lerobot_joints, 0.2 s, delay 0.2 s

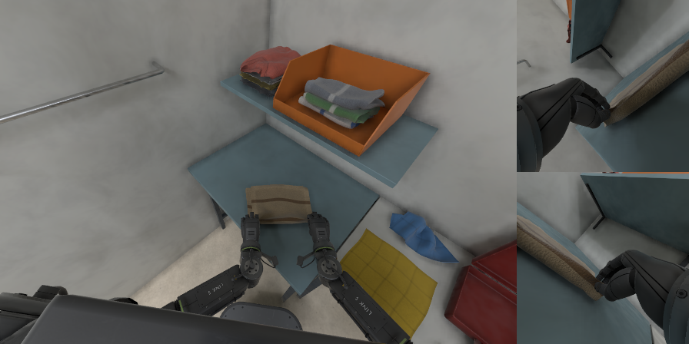R joints -8 27 -36 95 -82 -30 106, 461 -148 815, 66 7 -75, 74 7 66, 2, tips 14 37 102, 18 51 105, 4 51 105, -11 46 103, -24 48 92. L joints -3 14 -52 89 -79 -58 99, 436 61 814, 66 10 -75, -74 -10 -67, 0, tips 14 -38 102, 18 -51 105, 4 -49 105, -11 -44 102, -23 -46 91. Torso joints 822. Base. Head 7 50. Camera 128 9 1487, 63 8 -77, 12 -99 0
{"right_j1.pos": -8.5, "right_j2.pos": 26.8, "right_j3.pos": -36.3, "right_j4.pos": 94.8, "right_j5.pos": -81.6, "right_j6.pos": -30.0, "right_j7.pos": 106.4, "right_grip.pos": 2, "right_thumb_x.pos": 14.3, "right_thumb_y.pos": 36.8, "right_thumb_z.pos": 101.9, "right_index_x.pos": 18.0, "right_index_y.pos": 51.0, "right_index_z.pos": 105.5, "right_middle_x.pos": 3.6, "right_middle_y.pos": 51.2, "right_middle_z.pos": 105.3, "right_ring_x.pos": -11.0, "right_ring_y.pos": 45.9, "right_ring_z.pos": 102.6, "right_little_x.pos": -23.6, "right_little_y.pos": 47.6, "right_little_z.pos": 92.2, "left_j1.pos": -3.2, "left_j2.pos": 13.9, "left_j3.pos": -51.8, "left_j4.pos": 89.2, "left_j5.pos": -79.1, "left_j6.pos": -57.9, "left_j7.pos": 99.0, "left_grip.pos": 0, "left_thumb_x.pos": 14.0, "left_thumb_y.pos": -38.1, "left_thumb_z.pos": 101.9, "left_index_x.pos": 18.3, "left_index_y.pos": -50.8, "left_index_z.pos": 105.3, "left_middle_x.pos": 3.6, "left_middle_y.pos": -49.5, "left_middle_z.pos": 105.3, "left_ring_x.pos": -10.8, "left_ring_y.pos": -44.3, "left_ring_z.pos": 102.5, "left_little_x.pos": -23.4, "left_little_y.pos": -45.7, "left_little_z.pos": 91.4, "t1.pos": 821.8, "forward.pos": 0.0, "left.pos": 0.0, "turn_left.pos": 0.0, "pan.pos": 7.0, "tilt.pos": 50.4}

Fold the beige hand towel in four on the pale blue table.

{"right_j1.pos": -11.4, "right_j2.pos": 27.7, "right_j3.pos": -36.7, "right_j4.pos": 95.5, "right_j5.pos": -83.7, "right_j6.pos": -31.1, "right_j7.pos": 108.5, "right_grip.pos": 0, "right_thumb_x.pos": 14.6, "right_thumb_y.pos": 46.5, "right_thumb_z.pos": 98.2, "right_index_x.pos": 17.3, "right_index_y.pos": 41.3, "right_index_z.pos": 102.1, "right_middle_x.pos": 3.8, "right_middle_y.pos": 46.0, "right_middle_z.pos": 103.0, "right_ring_x.pos": -11.0, "right_ring_y.pos": 46.4, "right_ring_z.pos": 102.6, "right_little_x.pos": -23.5, "right_little_y.pos": 48.2, "right_little_z.pos": 92.2, "left_j1.pos": -5.7, "left_j2.pos": 14.0, "left_j3.pos": -52.7, "left_j4.pos": 89.4, "left_j5.pos": -80.4, "left_j6.pos": -59.0, "left_j7.pos": 100.1, "left_grip.pos": 0, "left_thumb_x.pos": 14.8, "left_thumb_y.pos": -47.6, "left_thumb_z.pos": 98.0, "left_index_x.pos": 16.9, "left_index_y.pos": -41.0, "left_index_z.pos": 102.1, "left_middle_x.pos": 4.0, "left_middle_y.pos": -45.2, "left_middle_z.pos": 103.4, "left_ring_x.pos": -10.8, "left_ring_y.pos": -44.3, "left_ring_z.pos": 102.5, "left_little_x.pos": -23.3, "left_little_y.pos": -45.7, "left_little_z.pos": 91.4, "t1.pos": 821.8, "forward.pos": 0.0, "left.pos": 0.2, "turn_left.pos": 0.0, "pan.pos": 7.0, "tilt.pos": 50.4}
